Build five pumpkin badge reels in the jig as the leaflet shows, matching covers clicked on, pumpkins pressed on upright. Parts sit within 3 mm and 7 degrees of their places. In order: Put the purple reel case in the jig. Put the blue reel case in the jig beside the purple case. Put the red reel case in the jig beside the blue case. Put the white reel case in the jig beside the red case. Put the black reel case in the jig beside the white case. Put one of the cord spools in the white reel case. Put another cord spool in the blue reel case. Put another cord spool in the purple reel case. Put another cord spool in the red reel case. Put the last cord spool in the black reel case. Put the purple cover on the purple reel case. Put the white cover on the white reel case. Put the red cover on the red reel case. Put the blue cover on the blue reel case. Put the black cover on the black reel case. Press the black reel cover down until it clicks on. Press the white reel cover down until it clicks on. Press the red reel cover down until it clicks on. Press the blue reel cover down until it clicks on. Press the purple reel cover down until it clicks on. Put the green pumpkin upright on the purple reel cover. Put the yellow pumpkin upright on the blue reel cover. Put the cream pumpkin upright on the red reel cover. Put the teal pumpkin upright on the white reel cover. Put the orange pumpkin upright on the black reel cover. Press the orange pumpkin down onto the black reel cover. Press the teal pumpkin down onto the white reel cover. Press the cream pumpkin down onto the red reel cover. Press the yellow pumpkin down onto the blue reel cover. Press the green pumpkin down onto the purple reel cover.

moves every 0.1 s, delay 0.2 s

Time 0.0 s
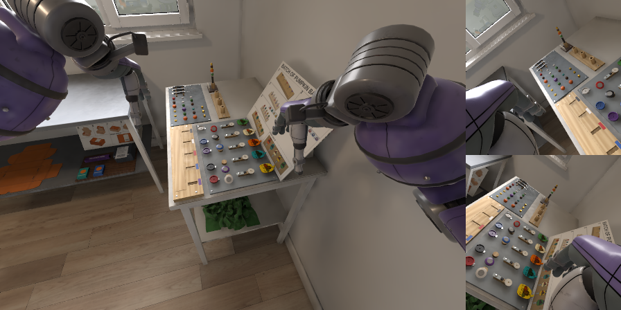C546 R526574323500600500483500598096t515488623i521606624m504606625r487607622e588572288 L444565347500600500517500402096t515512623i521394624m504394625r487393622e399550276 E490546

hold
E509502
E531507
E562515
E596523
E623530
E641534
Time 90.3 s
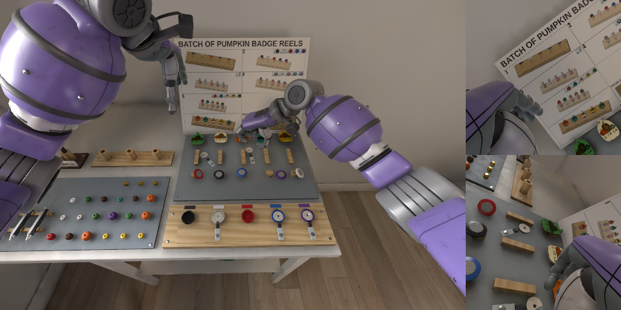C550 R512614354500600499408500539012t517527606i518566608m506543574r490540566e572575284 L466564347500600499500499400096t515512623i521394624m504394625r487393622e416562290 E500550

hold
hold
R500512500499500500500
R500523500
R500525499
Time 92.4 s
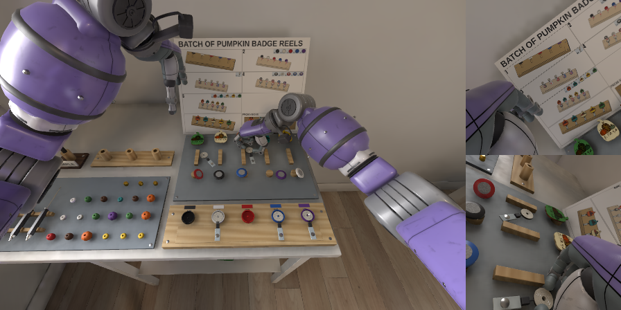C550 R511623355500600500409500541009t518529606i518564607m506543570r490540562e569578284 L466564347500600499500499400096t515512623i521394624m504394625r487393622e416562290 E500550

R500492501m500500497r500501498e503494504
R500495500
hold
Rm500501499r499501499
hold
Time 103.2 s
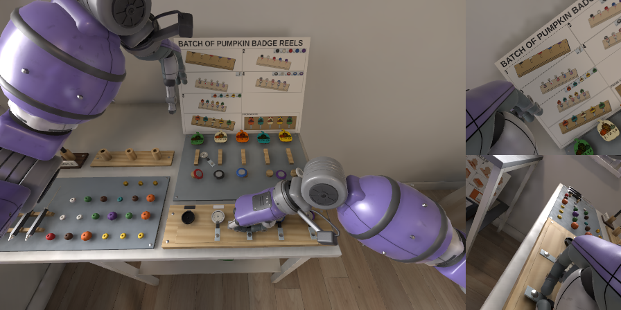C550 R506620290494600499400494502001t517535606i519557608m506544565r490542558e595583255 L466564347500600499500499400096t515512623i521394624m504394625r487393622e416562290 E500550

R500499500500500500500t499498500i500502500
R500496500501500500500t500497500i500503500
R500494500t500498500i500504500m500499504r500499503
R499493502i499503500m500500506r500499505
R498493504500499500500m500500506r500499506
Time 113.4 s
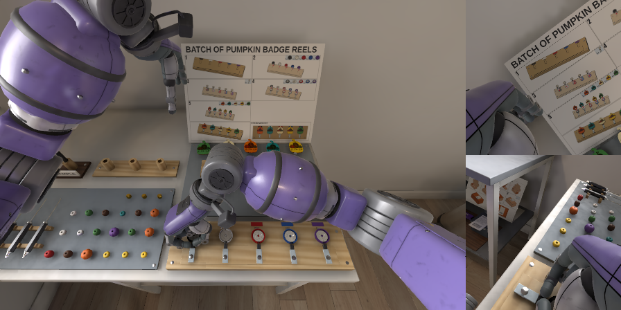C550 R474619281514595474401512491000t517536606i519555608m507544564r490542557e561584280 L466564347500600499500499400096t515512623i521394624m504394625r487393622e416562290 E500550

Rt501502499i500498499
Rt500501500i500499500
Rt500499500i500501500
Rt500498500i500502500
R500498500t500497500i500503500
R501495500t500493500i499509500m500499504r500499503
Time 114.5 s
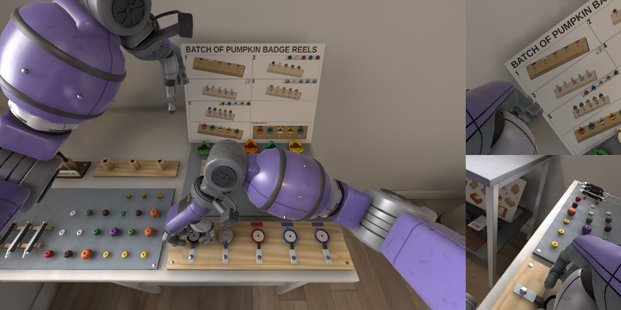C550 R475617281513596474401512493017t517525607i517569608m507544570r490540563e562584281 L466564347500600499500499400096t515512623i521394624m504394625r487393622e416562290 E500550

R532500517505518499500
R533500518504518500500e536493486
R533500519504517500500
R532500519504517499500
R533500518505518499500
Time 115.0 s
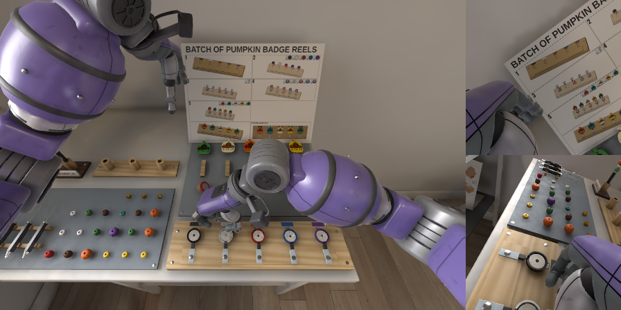C550 R490617290507597478404512525019t517523607i517571608m507544574r490540566e578582275 L466564347500600499500499400096t515512623i521394624m504394625r487393622e416562290 E500550

R533500518505517499500
R533501518504517499500
R532500518504517499500
R532500518504517499500
R532500518505517499500
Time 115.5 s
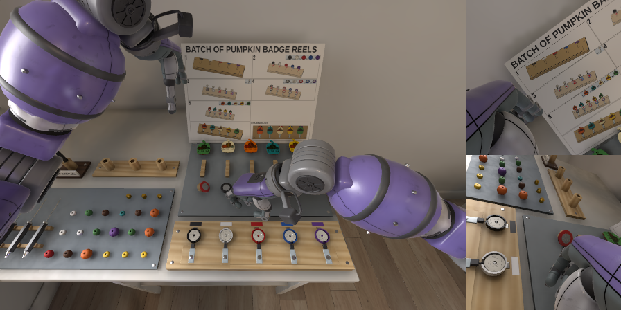C550 R508617300502599484417510555019t517523607i517571608m507544574r490540566e593578265 L466564347500600499500499400096t515512623i521394624m504394625r487393622e416562290 E500550

R532501518505517499500
R532500518504517499500
R533500519504518499500
R532500518505518499500
R532500517505518499500
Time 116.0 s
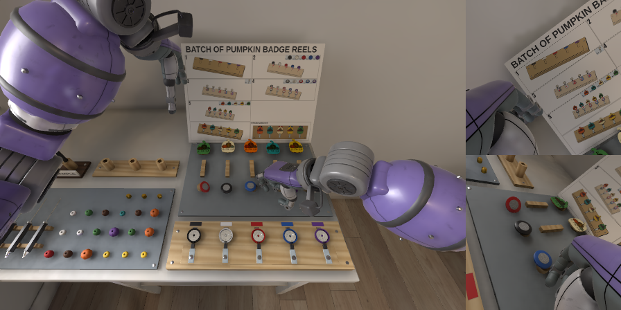C550 R525617310500600492439506579019t517523607i517571608m507544574r490540566e603573256 L466564347500600499500499400096t515512623i521394624m504394625r487393622e416562290 E500550

R527500515505517499500
R521500512504516499500
R512500507503510499500
hold
hold
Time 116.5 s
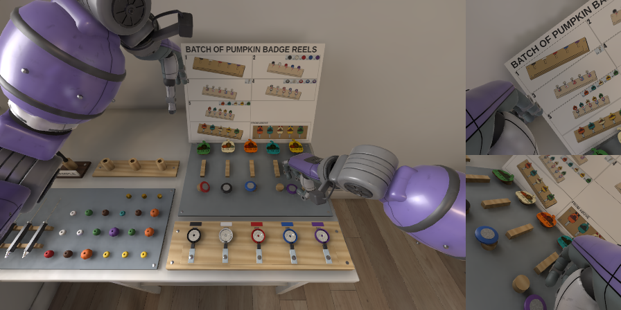C550 R539617318500600500466500594019t517523607i517571608m507544574r490540566e608571250 L466564347500600499500499400096t515512623i521394624m504394625r487393622e416562290 E500550

hold
hold
R499509500499500500500e499500501
R498518499
R499520500499499500500
R499515499
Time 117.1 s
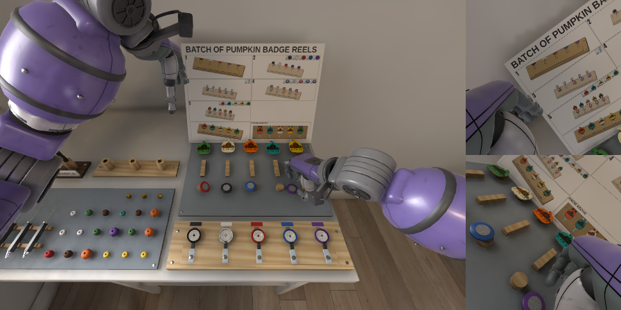C550 R539619319500600500467500594019t517523607i517571608m507544574r490540566e608571250 L466564347500600499500499400096t515512623i521394624m504394625r487393622e416562290 E500550

R500508500
hold
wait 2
Rt501505500i500496501
hold
Ri501496501
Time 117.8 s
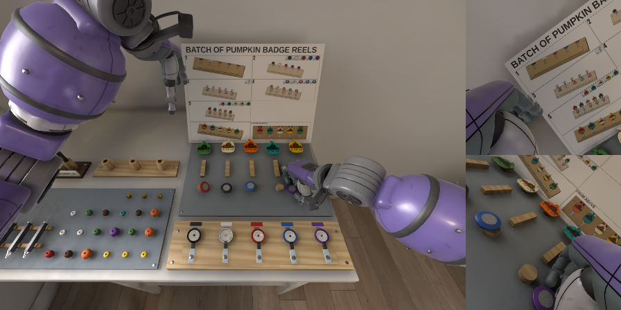C550 R539624319500600500466500594019t517523607i517570607m507544574r490540566e607573249 L466564347500600499500499400096t515512623i521394624m504394625r487393622e416562290 E500550

Rt500499499i500499500
Rt500502499i500497499m500500499r500500499
Ri500497499m500500497r500500497
R500500499t500504499
R500496499i500496499m500500497r500500497
R500493500m500500497r500500497
R500491500m500500497
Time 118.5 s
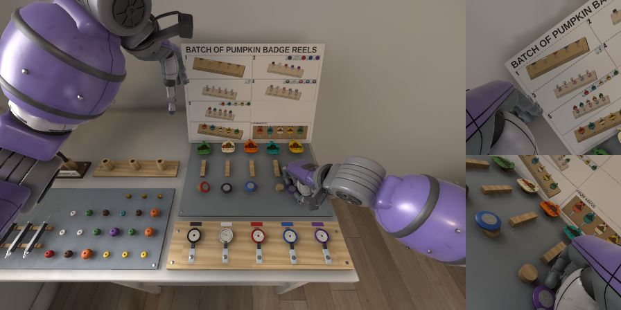C550 R539624319500600500466500594015t517526606i517568607m507544571r490540563e607573249 L466564347500600499500499400096t515512623i521394624m504394625r487393622e416562290 E500550

R500491500m500500497r500500497
R500492500
R500492500m500500497r500501498
R500492500
R500494500
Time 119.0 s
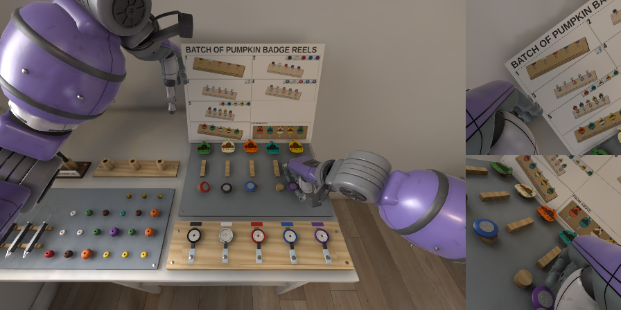C550 R539620318500600500466501594015t517526606i517568607m507544567r490540559e607572250 L466564347500600499500499400096t515512623i521394624m504394625r487393622e416562290 E500550

Rm500501499r499501499
hold
hold
R502498492500493501500
R505497482500486502500
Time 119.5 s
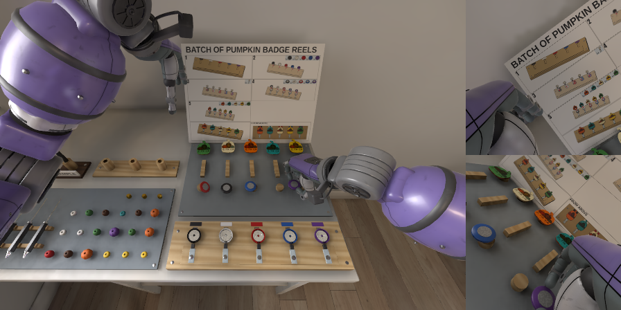C550 R539618318500600500466501594015t517526606i517568607m507545564r489542557e608571250 L466564347500600499500499400096t515512623i521394624m504394625r487393622e416562290 E500550

R508498475500483502500
R509500473500482502500
R509500472499482502500
R509500472499482503500
R508500471499482503500
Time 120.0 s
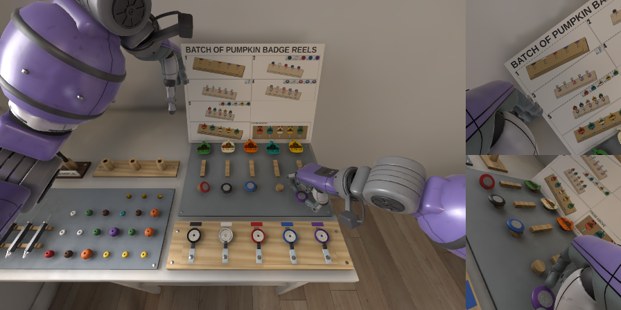C550 R542617308498600500443499582015t517526606i517568607m507545564r489542557e615561243 L466564347500600499500499400096t515512623i521394624m504394625r487393622e416562290 E500550

R509500471500483502500
R509500472499483502500
R508500473499483502500
R507501476499482502500
R506501481499483502500
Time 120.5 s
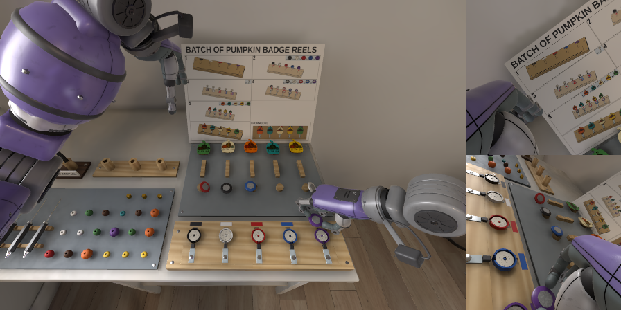C550 R546617292495600498420497559015t517526606i517568607m507545564r489542557e621546235 L466564347500600499500499400096t515512623i521394624m504394625r487393622e416562290 E500550

R503500490500490501500
R501500496500496501500
hold
R501500500499500500500
hold
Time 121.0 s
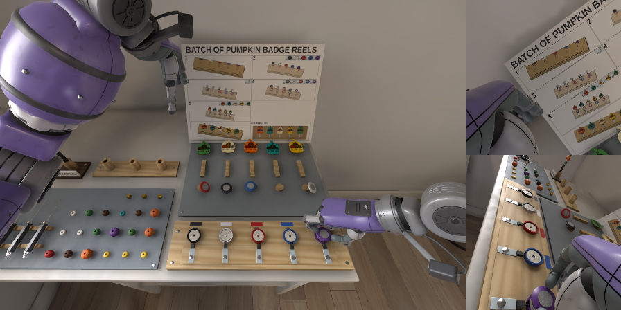C550 R548617286493600496410495543015t517526606i517568607m507545564r489542557e622540232 L466564347500600499500499400096t515512623i521394624m504394625r487393622e416562290 E500550

R500500501
hold
R500503501
R500505501
R500505500
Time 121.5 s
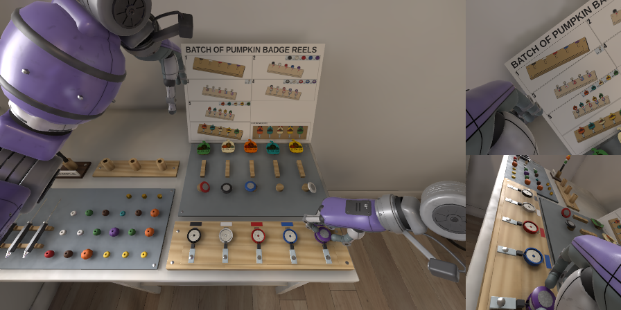C550 R548617286493600495410495543015t517526606i517568607m507545564r489542557e622540232 L466564347500600499500499400096t515512623i521394624m504394625r487393622e416562290 E500550

R500503500
R500502500
hold
hold
hold
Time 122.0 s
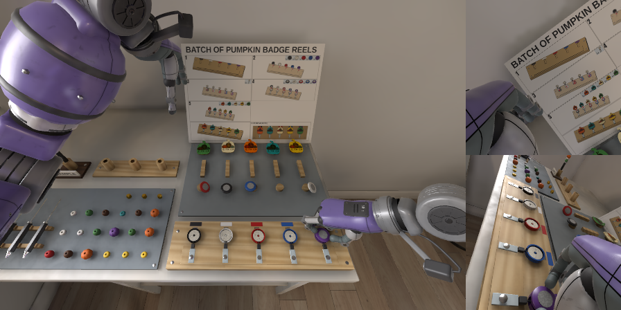C550 R548619286493600495410495543015t517526606i517568607m507545564r489542557e622542232 L466564347500600499500499400096t515512623i521394624m504394625r487393622e416562290 E500550

R500500500500500501500t500502499i500498499
Rt500500499i500499500
Rt500499500i500501500
R500499500t500498500i500502500
R500496500t500497501i500503500
R500494500t500497500i500503500m500499503r500499503
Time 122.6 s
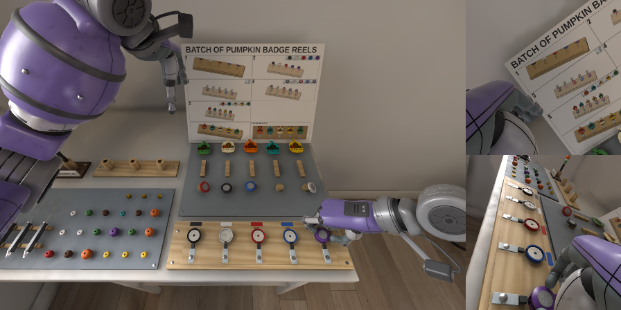C550 R548619286492600495410494543016t517525606i517568607m507545564r489542557e622541232 L466564347500600499500499400096t515512623i521394624m504394625r487393622e416562290 E500550

R500493501m500499506r500499505
R501493503500501500500m500499507r501499506
R502496507498507502500m500500506r501499505
R503499511497513505500
R503501514496516507500m500500502r500500502
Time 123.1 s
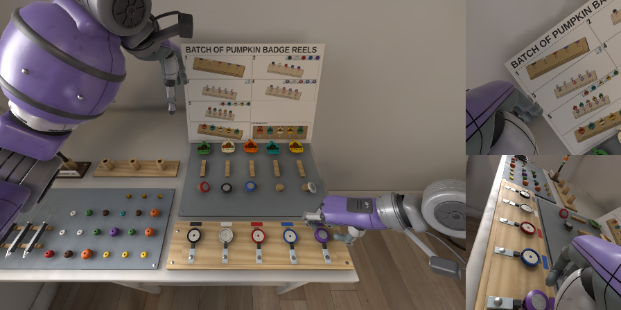C550 R549616287492600495411494545020t517522606i517572607m507543571r490541563e622540232 L466564347500600499500499400096t515512623i521394624m504394625r487393622e416562290 E500550

R504501515496517507500m500500502
R503500516496517506500r500500501
R504500517496517506500
R504500516496517507500
R504501516496517507500
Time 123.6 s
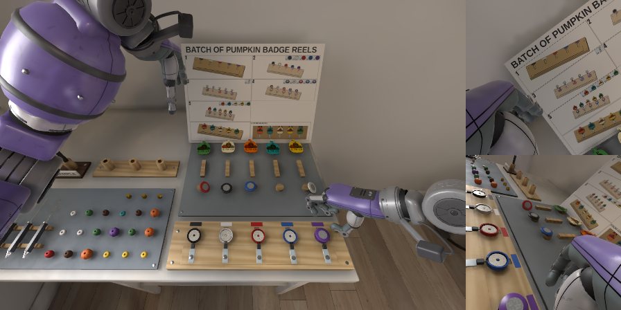C550 R550616294478597492429490569021t517522606i517572607m507544574r490540566e622540232 L466564347500600499500499400096t515512623i521394624m504394625r487393622e416562290 E500550

R503500515496517507500
R504500515496517506500
R504501515496517506500
R504501515496517506500
R504500516496517507500
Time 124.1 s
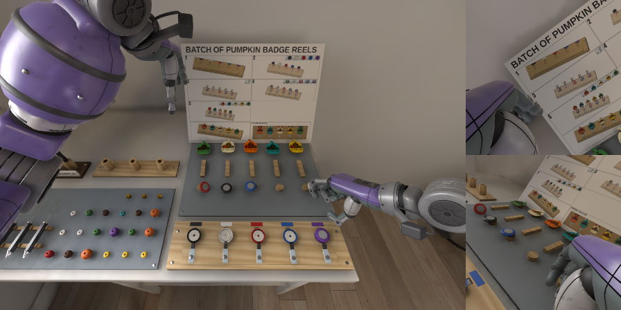C550 R551616303464593494455489589021t517522606i517572607m507544575r490540566e622542232 L466564347500600499500499400096t515512623i521394624m504394625r487393622e416562290 E500550

R504500516496517507500
R504501515496517506500
R503501515496517506500
R503500515496517506500
R503500515496517507500e498509502
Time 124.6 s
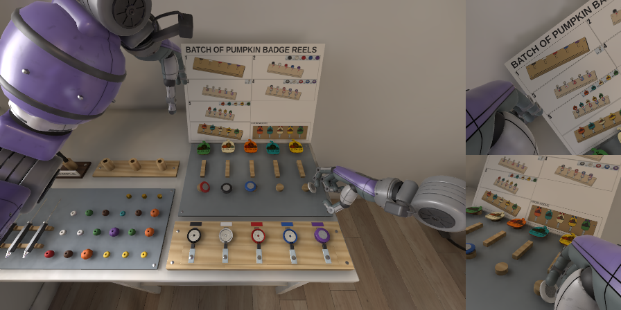C550 R553616311452588500486492599021t517522606i517572607m507544575r490540566e621545233 L466564347500600499500499400096t515512623i521394624m504394625r487393622e416562290 E500550

R503503513496518507500
R503505510496516506500
R502504506497510504500
R501501503499504501500
R500500500
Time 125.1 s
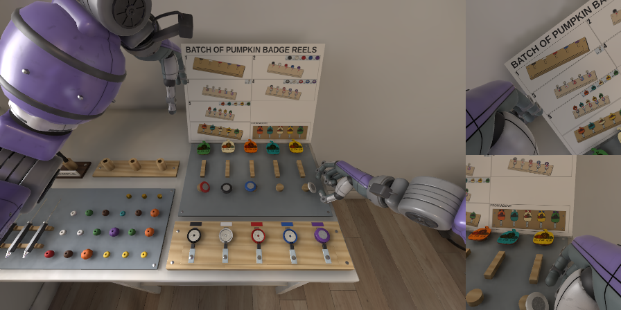C550 R554617318444582509515500599021t517522606i517572607m507544575r490540566e620551233 L466564347500600499500499400096t515512623i521394624m504394625r487393622e416562290 E500550

hold
hold
R497507500
R493513501
R493513501
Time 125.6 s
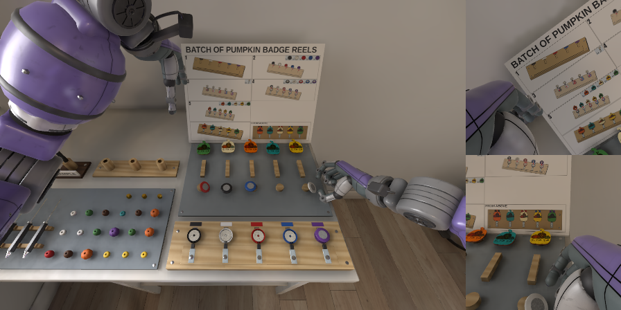C550 R554617318444582510517500599021t517522606i517572607m507544575r490540566e620552233 L466564347500600499500499400096t515512623i521394624m504394625r487393622e416562290 E500550

R494510500
R497506500500501500500
hold
hold
hold
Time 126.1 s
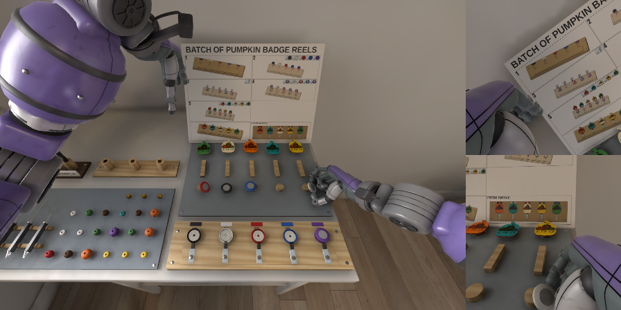C550 R551623318444582510518500598021t517522606i517572607m507544575r490540566e618559234 L466564347500600499500499400096t515512623i521394624m504394625r487393622e416562290 E500550

Rt500505500i500495500
hold
Ri500495500
Rt500499500i500499500
Rt500501499i501497499m500500498r500500498
Rt500502499m500500497r500500497
R500498500t500504499i500496499m500500497
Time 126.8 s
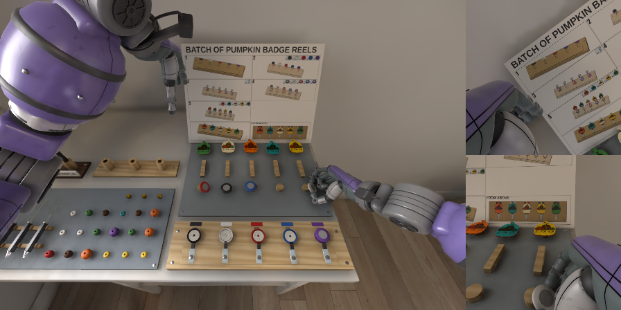C550 R551622318444582510518500598016t517525606i517568608m507544575r490540566e618559234 L466564347500600499500499400096t515512623i521394624m504394625r487393622e416562290 E500550

R500494500t500504499i500496499m500500497r500500497
R500491500m500500497r500500497
R500491500i501496499m500500497
R500493500m500500497r500500497
R500496500
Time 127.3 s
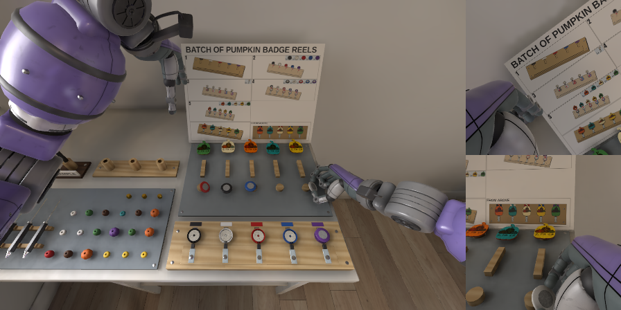C550 R551620318444582510518500598015t517525606i517567608m507544570r490540561e618557233 L466564347500600499500499400096t515512623i521394624m504394625r487393622e416562290 E500550

Rm500500497r500501498
hold
hold
R500497500t500503499i500495498m500501499r499501499
R500495500
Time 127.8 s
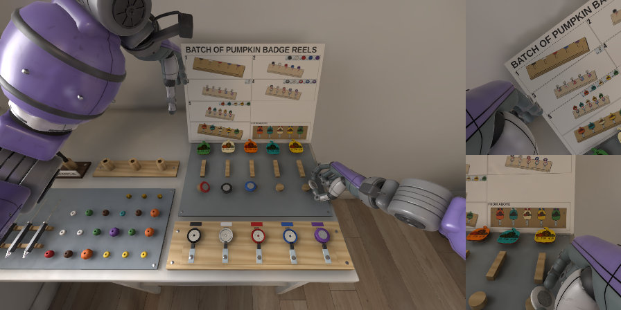C550 R551618318444582510518500598014t517526606i518567608m507544566r490541558e619556234 L466564347500600499500499400096t515512623i521394624m504394625r487393622e416562290 E500550

R499493500
R496493498500498500500
R489496494502493497500
R481499491504487494500
R474500487504483493500
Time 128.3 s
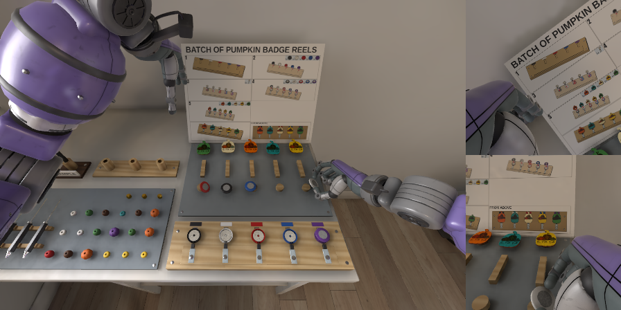C550 R551616318444582510517500599015t517526606i517567608m507545565r489542557e619554234 L466564347500600499500499400096t515512623i521394624m504394625r487393622e416562290 E500550

R471500485504482493500
R471500485504483493500
R470500484504483493500
R470499484504483492500
R471499485505483493500
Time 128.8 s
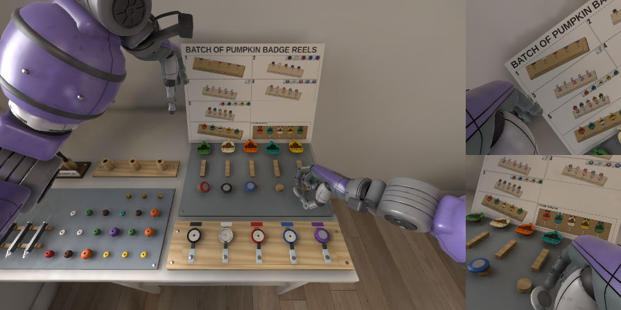C550 R538616311453588501488492599015t517526606i517567608m507545565r489542557e618558237 L466564347500600499500499400096t515512623i521394624m504394625r487393622e416562290 E500550

R471499485504483493500
R470500484504483493500e490513516
R470500484504483493500e489513518
R470499484504483493500
R471499484504483493500
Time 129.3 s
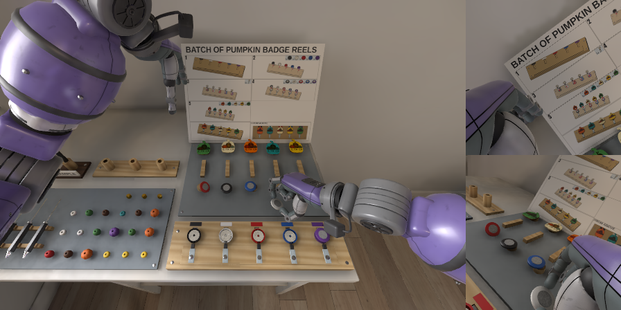C550 R523616303466594496457488590015t517526606i517567608m507545565r489542557e613565243 L466564347500600499500499400096t515512623i521394624m504394625r487393622e416562290 E500550

R469499483505483492500
R470500484504483493500
R469500484504483493500
R471500484504483493500
R471500483504483492500
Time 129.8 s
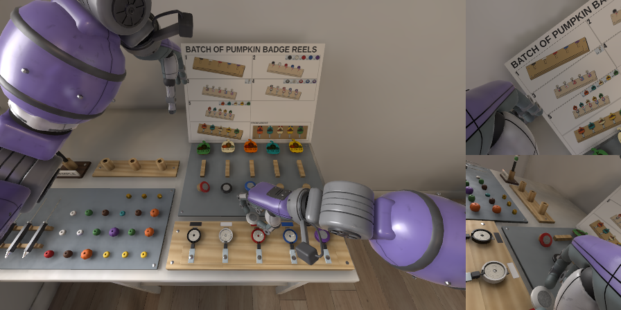C550 R507616294481598495430490570015t517526606i517567608m507545565r489542557e604574253 L466564347500600499500499400096t515512623i521394624m504394625r487393622e416561290 E500550

R474502486504483492500
R479505489504484493500
R488504494503490496500
hold
hold
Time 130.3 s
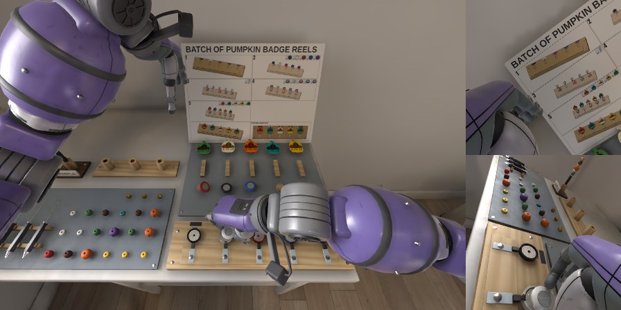C550 R494617286495600499411496545015t517526606i517567608m507545565r489542557e591580265 L466564347500600499500499400096t515512623i521394624m504394625r487393622e416561290 E500550

hold
R501502500501500503500
R502503500503501506500
R502503500
R500502500501500502500
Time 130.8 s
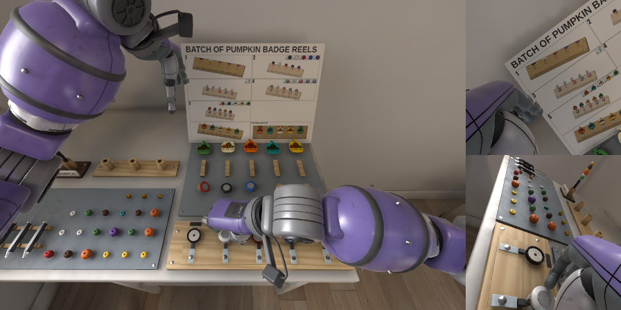C550 R493617286495600501410495542015t517526606i517567608m507545565r489542557e591581265 L466564347500600499500499400096t515512623i521394624m504394625r487393622e416562290 E500550

hold
R500501500
hold
hold
Rt501502500i501496498
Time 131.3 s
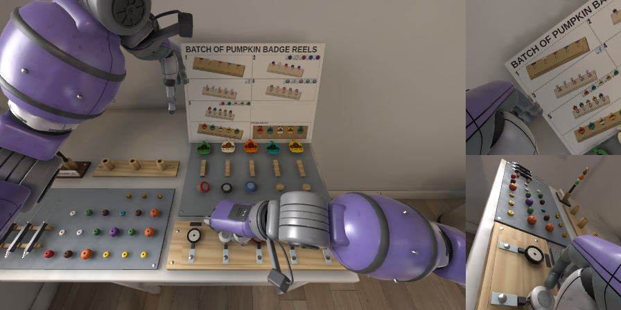C550 R493618286491600503410490543015t517526606i517567608m507545565r489542557e593581262 L466564347500600499500499400096t515512623i521394624m504394625r487393622e416562290 E500550

Rt500501500i500498499
Rt500499500i500501500
R500498500i500502500
R500494500t499498500i499503500
R500489500t499496500i499505500m500499502r500499502e500494507
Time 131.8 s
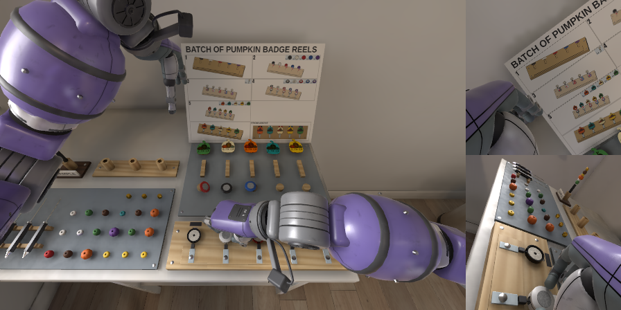C550 R493618286491600503410490543015t518526607i517567608m507545565r489542557e593581262 L466564347500600499500499400096t515512623i521394624m504394625r487393622e416562290 E500550

R500487500m500499505r500499505
R500487500i500502500m500500506r501499506
R500491500m500500506r501499506
Rm500500505
hold
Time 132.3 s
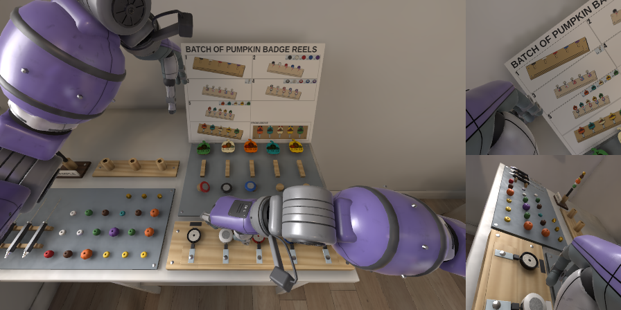C550 R493613286491600503410490543022t517522606i516573608m507544569r490541562e593579265 L466564347500600499500499400096t515512623i521394624m504394625r487393622e416561290 E500550

Rr500500501
hold
Rt501498504i500503505m499500504
Rt501490513i501513514m498505523
Rt501478517i501525516m498528544
Rt500471512i504528509m501552544
Rt500477504i503513503m502552527
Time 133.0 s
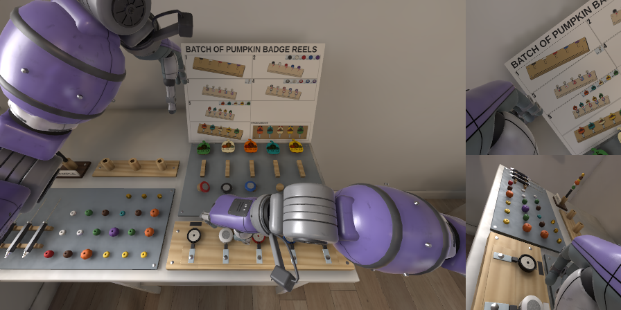C550 R493612286491600503410490543027t517518612i516578615m505543581r490540566e593578265 L466564347500600499500499400096t515512623i521394624m504394625r487393622e416561290 E500550

Rt498488499i504503500m501533508
Ri504501500m500518500
Rm500509499
Rt499499500
Ri500501500
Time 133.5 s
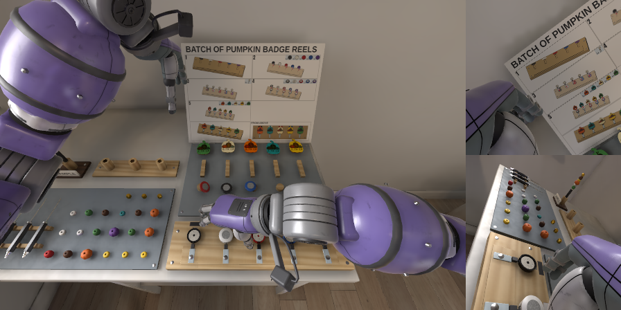C550 R493612286491600503410490543096t516488623i522603625m506601626r490540566e593578265 L466564347500600499500499400096t515512623i521394624m504394625r487393622e416561290 E500550

Rt499507501i500498501m500497500
R500498500t499513501i500492501m500491500
R500496500t500515501i500488501m500487500
R499494502i500488500m500488500
R499494504500501500500i500490499m500488500
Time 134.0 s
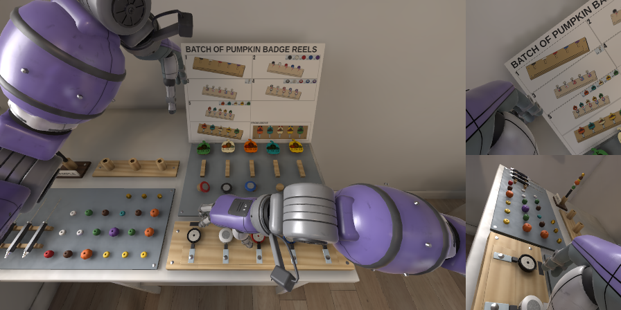C550 R493612286491600503410490543094t515493624i524602625m506603625r490540566e593578265 L466564347500600499500499400096t515512623i521394624m504394625r487393622e416561290 E500550

R498497508498507504500i500490499m500488500
R498500512495513508500t500501498i500488500m500488500
R497501515494515509500t500507499i500488500m500488500
R497501517494516510500t500512500i500494500m500495500
R496501517494516510500t500512500i500496500m500496500
